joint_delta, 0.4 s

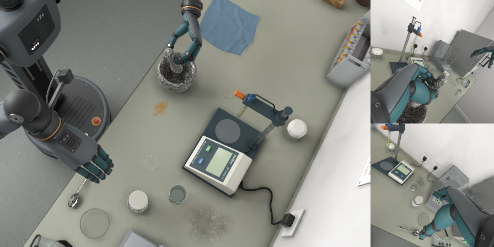R joints 120 44 -68 75 -100 105 -151, 490 -243 329, 0 0 -100, 100 0 0, 96, tips 15 -12 123, 21 106 124, 4 106 125, -13 107 122, -28 104 102. L joints 68 62 -52 85 138 -56 11, 494 149 207, -22 -90 -38, -95 28 -12, 21, tips 15 -31 123, 20 -67 125, 4 -68 125, -13 -66 121, -28 -66 109. Torso joints 699. Camera 717 -351 1205, -8 32 -94, 85 51 10

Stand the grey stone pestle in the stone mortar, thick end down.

L427508485512535541391485t503475490i500515495m500508497r500502499l500500500
